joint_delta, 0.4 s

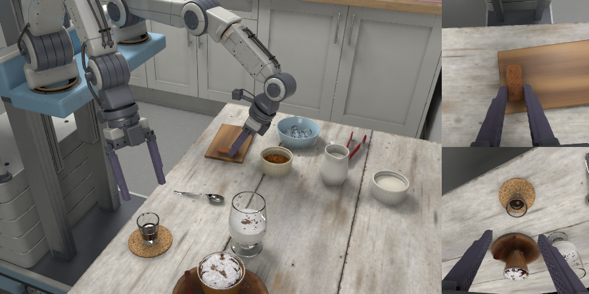R joints 29 25 123 1 12 -1, 664 -397 161, 30 -16 -94, 48 88 0, 72. L joints -19 77 46 11 85 19, 723 -16 33, -48 -3 -87, -6 100 0, 26. Torso joints 694. Camera 1071 -975 719, -31 77 -56, 93 38 0

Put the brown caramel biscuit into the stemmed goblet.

L447405548459445503498
